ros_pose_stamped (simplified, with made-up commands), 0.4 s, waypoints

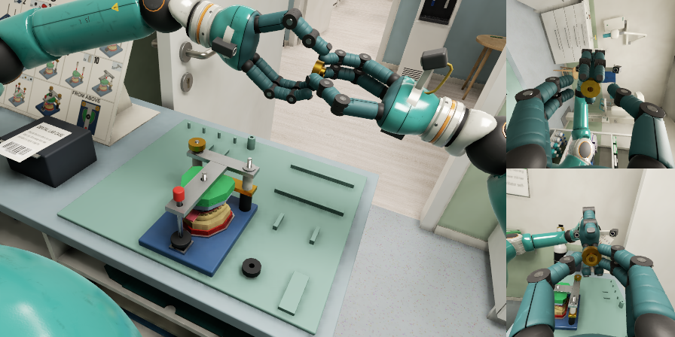R 493 -132 288, 1 99 14, 98 -4 18, 21, tips 0 -20 145, 12 18 146, -12 18 146. L 495 -113 291, 4 -98 -18, -19 -18 96, 50, tips 0 34 145, 12 -33 146, -12 -33 147. Base. Camera 24 -224 467, 75 29 -60, 41 -91 8
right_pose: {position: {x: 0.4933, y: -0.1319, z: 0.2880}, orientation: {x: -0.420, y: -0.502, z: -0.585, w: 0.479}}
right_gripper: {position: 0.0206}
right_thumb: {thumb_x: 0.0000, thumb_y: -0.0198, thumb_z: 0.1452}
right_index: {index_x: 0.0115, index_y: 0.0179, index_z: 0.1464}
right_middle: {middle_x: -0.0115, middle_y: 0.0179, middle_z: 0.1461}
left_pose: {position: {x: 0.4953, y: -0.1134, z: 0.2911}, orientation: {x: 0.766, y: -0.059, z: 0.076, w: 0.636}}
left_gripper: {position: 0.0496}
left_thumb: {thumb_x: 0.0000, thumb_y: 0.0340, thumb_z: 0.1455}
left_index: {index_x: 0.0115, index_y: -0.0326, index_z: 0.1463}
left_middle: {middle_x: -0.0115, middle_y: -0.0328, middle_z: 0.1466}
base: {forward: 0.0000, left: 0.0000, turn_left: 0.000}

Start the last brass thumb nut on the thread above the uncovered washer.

right_pose: {position: {x: 0.4931, y: -0.1320, z: 0.2883}, orientation: {x: -0.420, y: -0.502, z: -0.585, w: 0.479}}
right_gripper: {position: 0.0056}
right_thumb: {thumb_x: 0.0000, thumb_y: -0.0074, thumb_z: 0.1408}
right_index: {index_x: 0.0115, index_y: 0.0087, index_z: 0.1434}
right_middle: {middle_x: -0.0115, middle_y: 0.0070, middle_z: 0.1420}
left_pose: {position: {x: 0.4953, y: -0.1133, z: 0.2911}, orientation: {x: 0.766, y: -0.060, z: 0.076, w: 0.636}}
left_gripper: {position: 0.0318}
left_thumb: {thumb_x: 0.0000, thumb_y: 0.0219, thumb_z: 0.1455}
left_index: {index_x: 0.0115, index_y: -0.0329, index_z: 0.1463}
left_middle: {middle_x: -0.0115, middle_y: -0.0212, middle_z: 0.1466}
base: {forward: -0.0001, left: 0.0000, turn_left: 0.000}
